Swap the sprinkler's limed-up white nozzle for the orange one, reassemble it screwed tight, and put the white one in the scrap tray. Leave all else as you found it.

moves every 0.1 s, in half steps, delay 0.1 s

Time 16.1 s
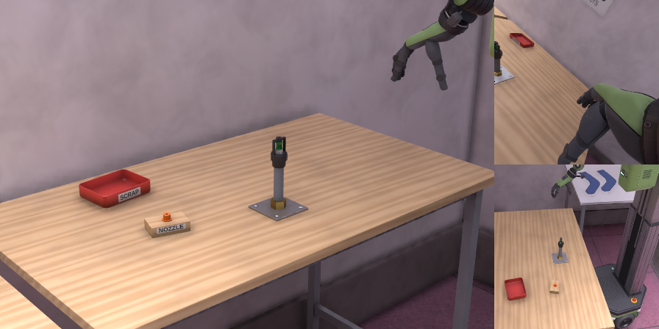C522 R595624689500600500423500564096t515488623i521606624m504606625r487607622e638511698

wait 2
Ri501500500r500489501
Ri502500500m501500500r500458494
Ri502500500m502500500r502437467
Rm502500500r503449447
Rr502478457
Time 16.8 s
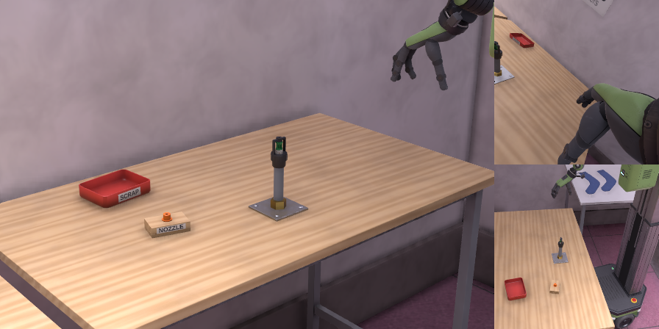C522 R595624689500600500423500564096t515488623i523605624m505606625r488563614e638511698

Rr501496479
Rr500499493
Rr500500495
B501500504
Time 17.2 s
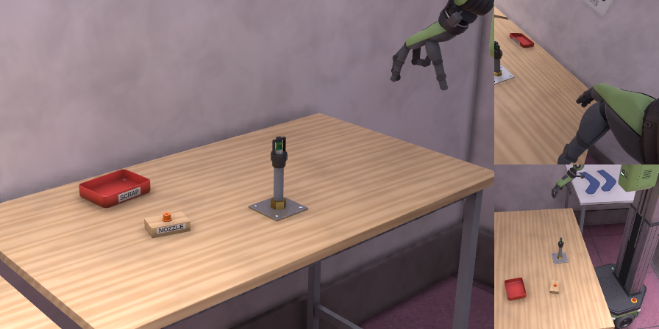C522 R595624689500600500423500564096t515488623i523606624m506606625r490539569e638511698

B503500513
B505500526
R496500501 B508500540
B510501552
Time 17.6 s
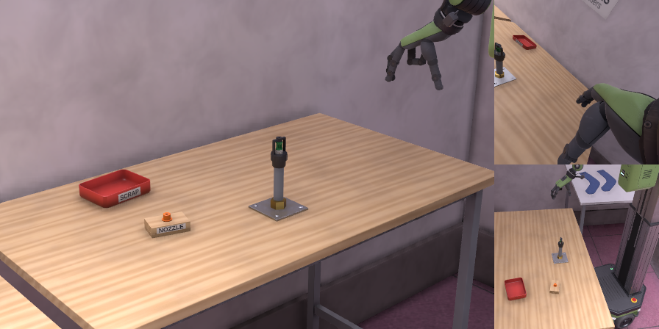C522 R590624689500600500421500561096t515488623i523606624m506606625r490540566e633511699

R494500499 B513501561
B514501568
B515501573
B515501576
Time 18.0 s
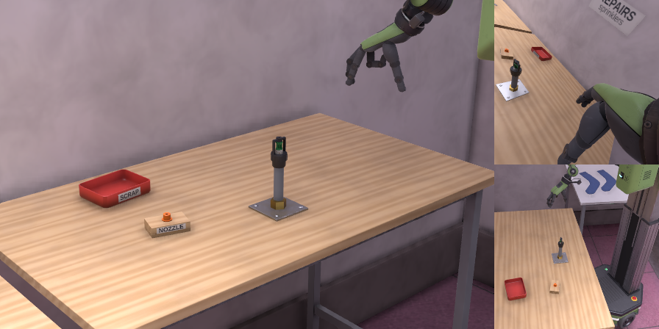C522 R566624682500600500411500546096t515488623i523606624m506606625r490540566e607511699

B516501576
B516501575
B515501571
B513501565
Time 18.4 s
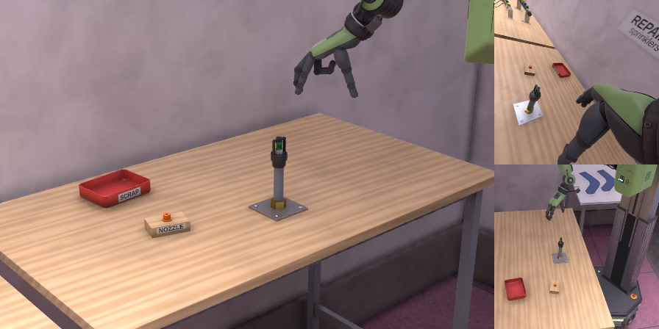C522 R535624666500600500403500522096t515488623i523606624m506606625r490540566e566511691

B511501555
B509501545
B507500533
B504500520
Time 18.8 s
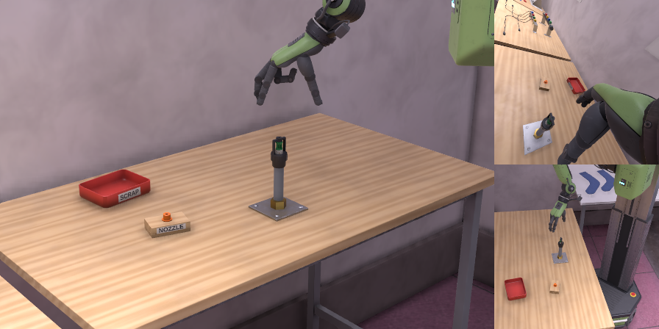C522 R519624651500600500400500507096t515488623i523606624m506606625r490540566e548511683

R502500503 B502500508
hold
hold
hold
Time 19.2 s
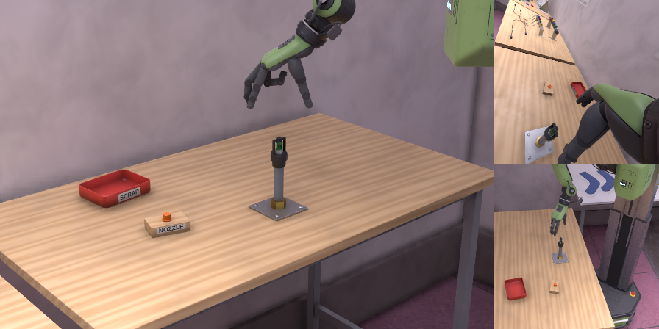C522 R516625650500600500400500504096t515488623i523606624m506606625r490540566e546511682

hold
R500500500t500501500i500498501m500499500
R504498507497502502500t500509501i500488501m500491500
R509494513493504504500t500512501i500486501m500488500
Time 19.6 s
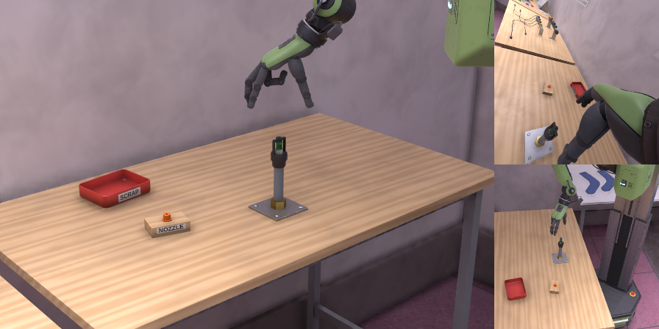C522 R516625650500600500400500504096t515488623i523605624m506606625r490540566e546512683

R513490520488508508500t500514501i501488500m500488500
R516492523486510512500t500511500i501490499m500488500
R516492521486510514500t500511500i500489500m500488500
R514494514486510514500t500506500i500495500m500488500
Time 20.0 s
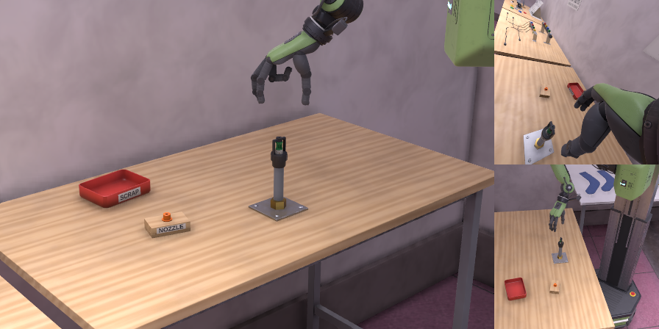C522 R519623653494600493401495510072t515503625i524589625m506592625r490540566e562519697

R508494509487510516500t500506500i500495500m500495500
R506496508488512518500t500504500i500497500m500496500
R503498508491514518500t500504500
R500500507491514518500m500497500
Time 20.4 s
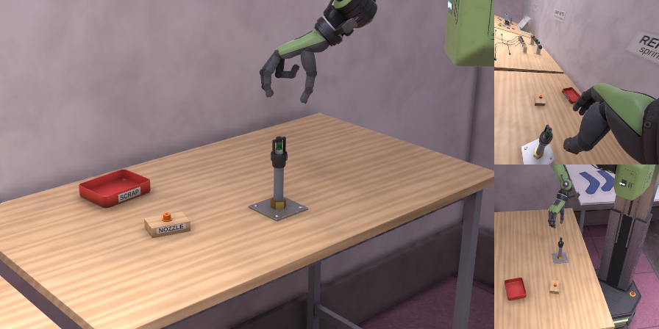C522 R520622655482597484403485518054t515511624i524581625m506581625r490540566e588538710

R496502508493516519500t500510499i500495500m500494499r500500498
R493504507497518517500t500503500i500498500m500498500r500500499
R492506506497518514500t500499500i500501500m500501500r500500501
R488506503501520512500r500500501
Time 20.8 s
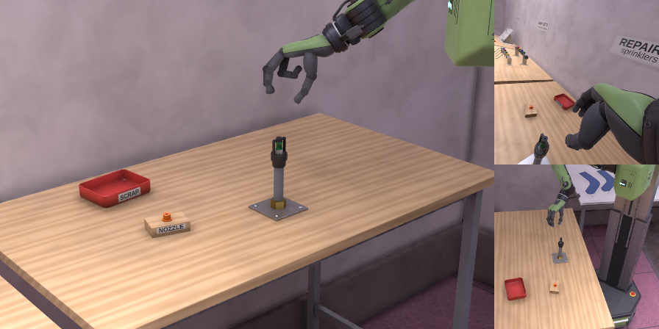C522 R519622657467593482409473530043t515518624i524577625m506576625r490540565e609565709

R487506502501520509500
R483508497503520505500
R481508493507520500500
R478508488507518493500
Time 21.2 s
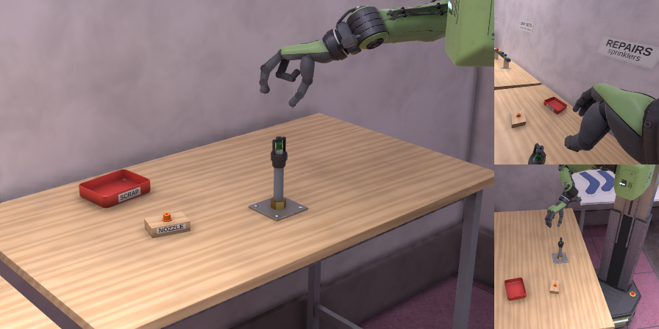C522 R516624658459591490417467544050t515514624i524579625m506579625r490540566e619601688

R476510485508512487500
R474510483508508480500
R477508480509502474500
R479508476509496470500
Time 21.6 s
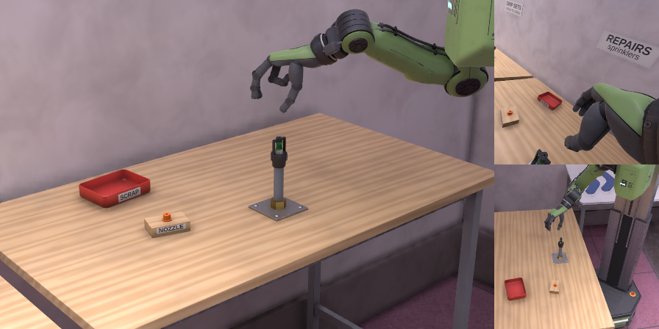C522 R512625656467594498418472550050t515514624i524579625m506579625r490540566e612617671

R482506473508490468500
R487504473506488469500
R492502477503488476500
R495502482502490484500
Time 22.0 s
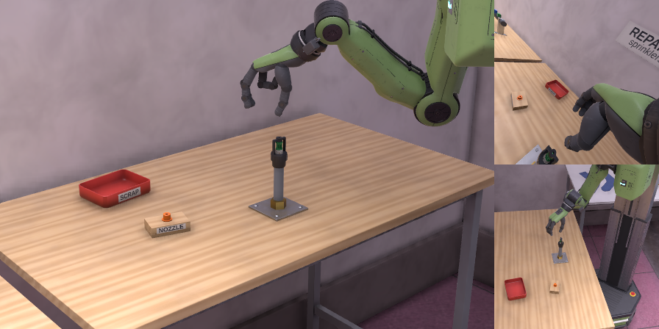C522 R508627650488599502411489544050t515514624i524579625m506579625r490540566e594625654

R501500490
hold
R500500500500500500500
hold
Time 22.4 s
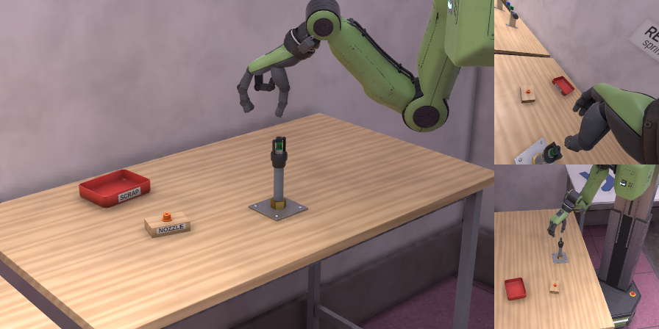C522 R508627648495600502408495539050t515514624i524579625m506579625r490540566e590626650

R499500498
R503508493500496500500
R507518488500494500500
R509530484500492500500
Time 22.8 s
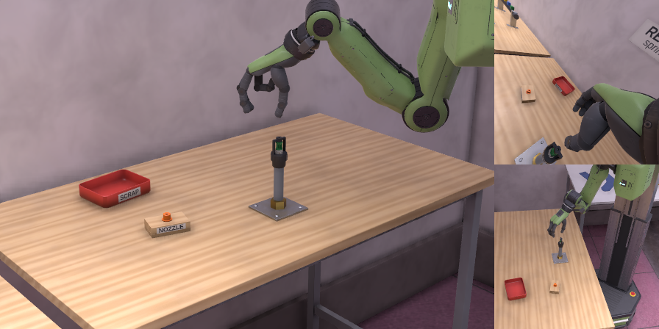C522 R508628647495600502408495538050t515514624i524579625m506579625r490540566e590626649

R508538483500490500500
R506542484500490500500
R507542488500492500500
R512536499
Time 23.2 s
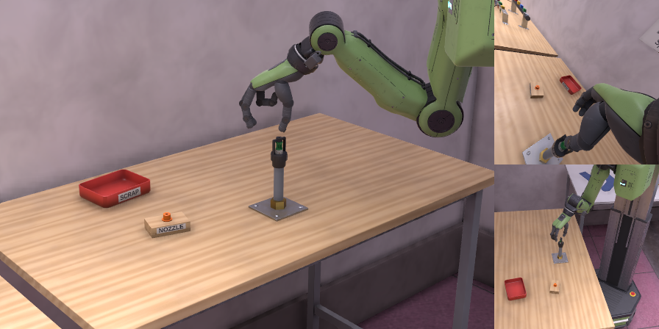C522 R510635644495600501405495532050t515514624i524579625m506579625r490540566e597628646

R514528510500502500500
R512518518500506500500
R509510521500508500500
R502502518500508500500
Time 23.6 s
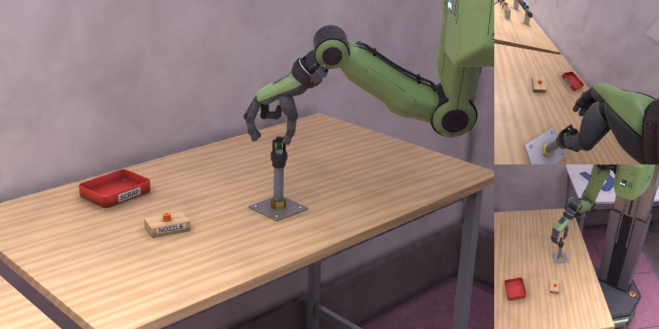C522 R513642646495600502406495533050t515514624i524579625m506579625r490540566e604627649

R496500515500508500500
R492500513500506500500
R492500513500506500500
R492500513t499502500
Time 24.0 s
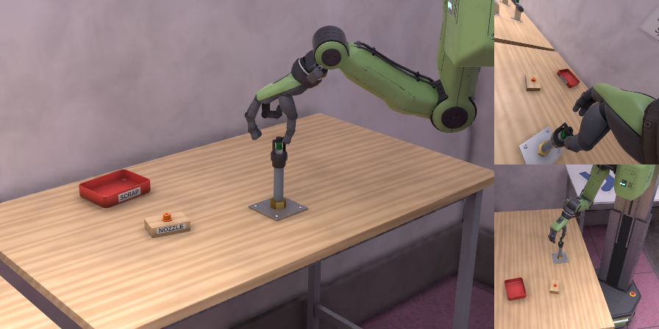C522 R512642649496600502408495538052t516511624i524579625m506579625r490540566e603626651

R492500513500504500500t498504500
R490500514500504500500t497507500
R487500513500504500500t495510500
R487502513t494514499
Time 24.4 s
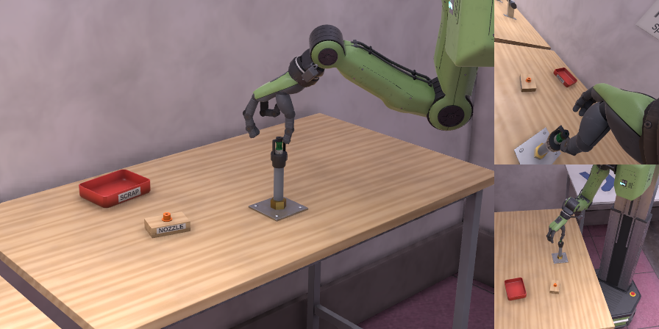C522 R511642651496600502409495541059t519505625i524579625m506579625r490540566e601626652

R486502512501502502500t492518499
Rt491521499
Rt490525499
Rt490528498
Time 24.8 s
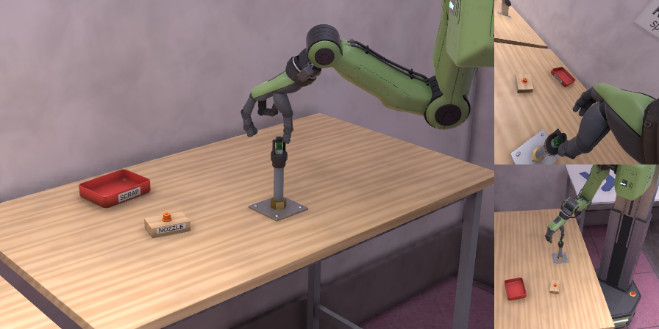C522 R510642652496600502410495543064t520500624i524579625m506579625r490540566e600626653

Rt489531497
Rt496521497
Rt502500500
Rt505488502
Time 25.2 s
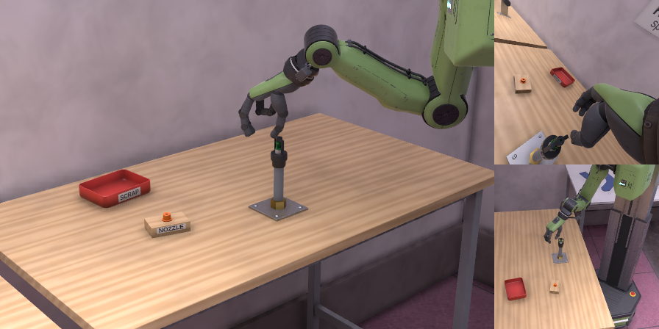C522 R509642653495600502410495543035t509529622i524579625m506579625r490540566e600626653

R506498498500500500500t505485502
R509500499499502498500t504489502
Rt504489502
Rt504493501
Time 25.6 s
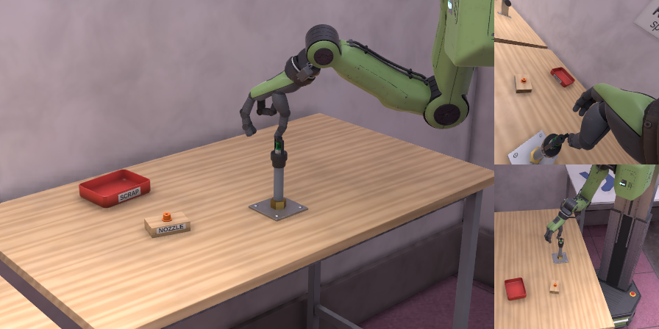C522 R510642653496600501410496543048t514516624i524579625m506579625r490540566e601626653

Rt501498500
Rt500501500
R500500500t499502500
hold
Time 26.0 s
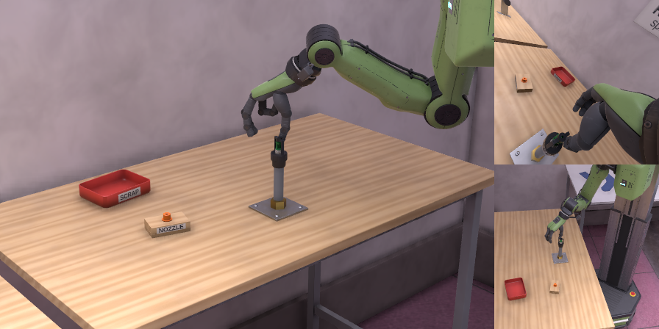C522 R510642653496600501410496543051t516513625i524579625m506579625r490540566e600626653

hold
hold
R492496503501500502500
R483494504
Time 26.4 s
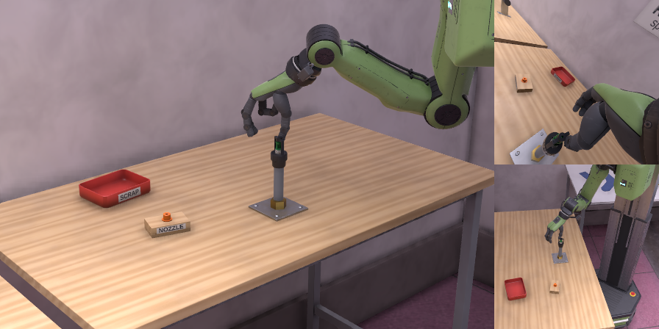C522 R510642653496600501410496543050t515514625i524579625m506579625r490540566e600626654

R477496498503496501500
R476498489502492499500
R476498475500488500500t501503499
R483500461500484500500t502503499
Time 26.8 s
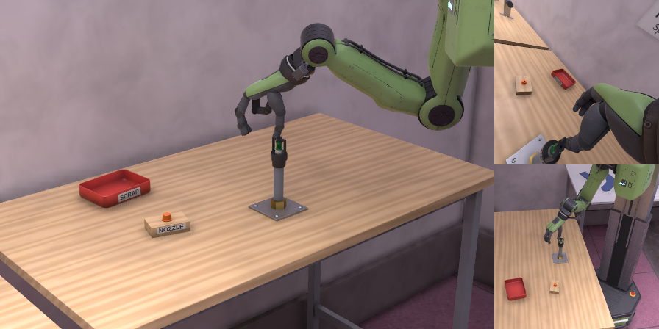C522 R506641652496600502409495540052t513512625i524579625m506579625r490540566e597626652

R500500457500482500500t503503499
R517500460500484500500t504501500
R532500476
R542500494498500501500t503497501
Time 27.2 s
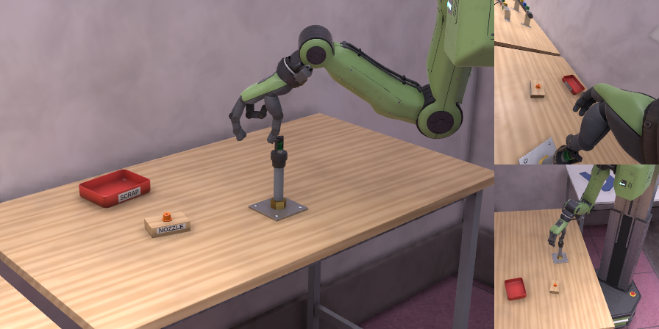C522 R505641644495600502404495529046t514518623i524579625m506579625r490540566e596628644

R539500515500510500500
R528500532500516500500t500495501
R512500543500520500500t498496501
R494500545500520500500t496496500
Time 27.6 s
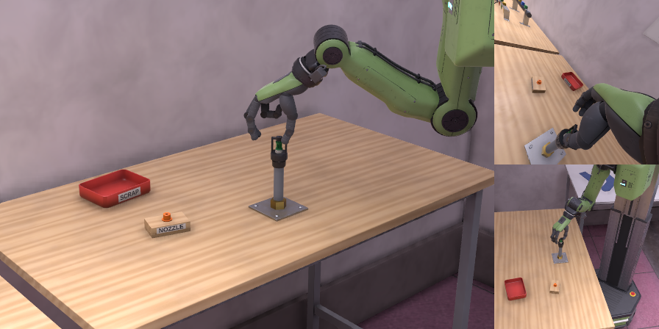C522 R513641646495600502406495534048t519516624i524579625m506579625r490540566e603627648

R476500533500514500500
R463498517t495501500
R459498496502494499500
R463498477502486499500t498505500
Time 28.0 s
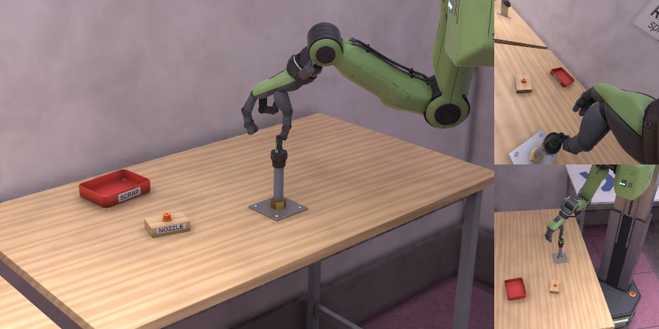C522 R509641653495600502410495543055t515509625i524579625m506579625r490540566e599626654

R477498462500482500500t501506500
R494498456499482503500t504506500
R515498461500486500500t505504500
R532500472500490500500t505501500
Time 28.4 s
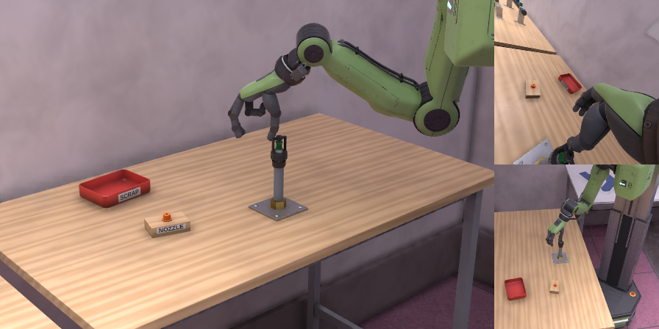C522 R504641645495600502405495531047t511517624i524579625m506579625r490540566e595628645

R539500491500498500500t504498500
R541500511500506500500t503496500
R530500530500516500500t501495500
R516500542500520500500t499494500
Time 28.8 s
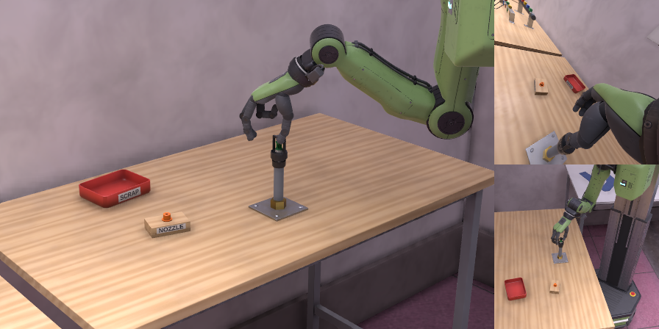C522 R511640644495600502405495530045t518519624i524579625m506579625r490540566e601628646

R496500544500520500500
R480500538500516500500t496497500
R465498519500506500500
R460498501500496500500t496502500
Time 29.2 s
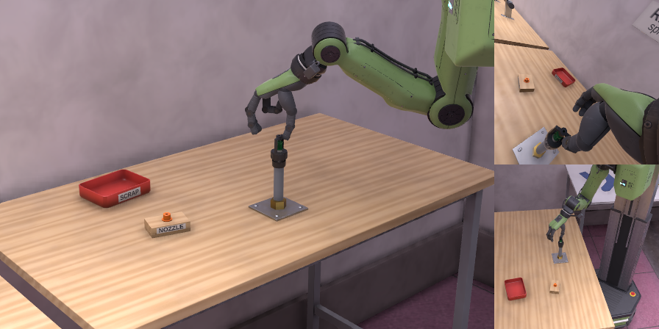C522 R511640652495600502410495543053t518510624i524579625m506579625r490540566e601625654

R462498480500488500500t498504500
R472498466500484500500t500505500
R493498457500482500500t503505500
R510500457500482500500t505504501
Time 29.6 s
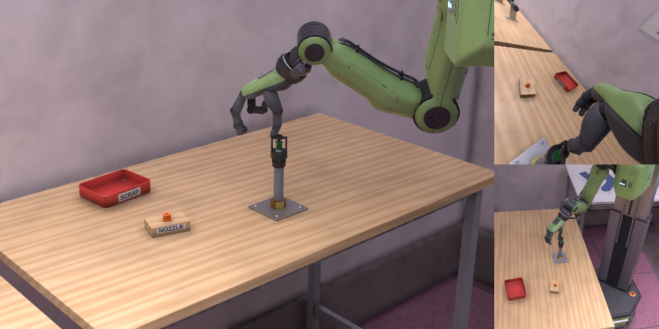C522 R504640648496600502407495535051t511513624i524579625m506579625r490540566e594627647

R528500469500488500500
R539500486t504499501
R542500508500506500500t503497500
R535500527500514500500t502495500
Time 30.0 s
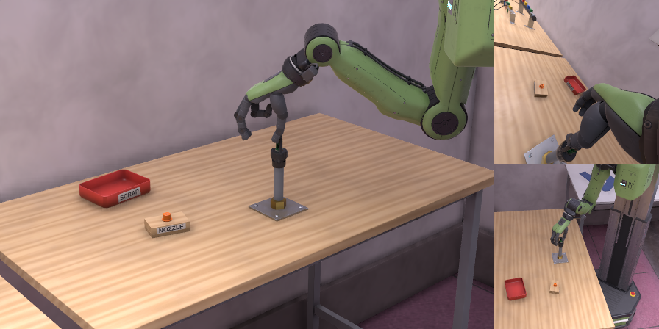C522 R510640643495600502404495529045t516519625i524579625m506579625r490540566e601628645

R519500540500518500500t500494500
R501500545500520500500t497495500
R481500537500516500500
R466500525500510500500t495499500
